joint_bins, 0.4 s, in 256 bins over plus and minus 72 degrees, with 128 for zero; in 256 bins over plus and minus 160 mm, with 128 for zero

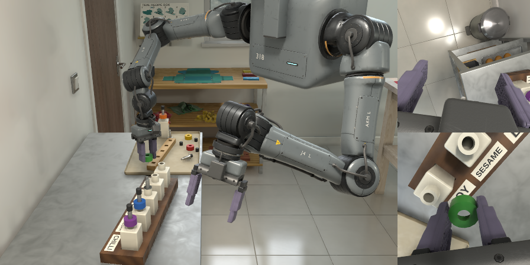R joints 70 68 -100 114 -66 -18 -143, 355 -353 1021, 0 0 -100, 100 9 0, 35. L joints 13 18 -24 118 41 -110 19, 490 220 1142, 33 1 -94, 50 -85 16, 94. Torso joints 639. Camera 967 874 1640, -52 -77 -36, -82 57 -1

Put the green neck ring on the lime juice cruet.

138 104 129 124 116 133 131 0 128 128 128 128 128 128 128 255 128
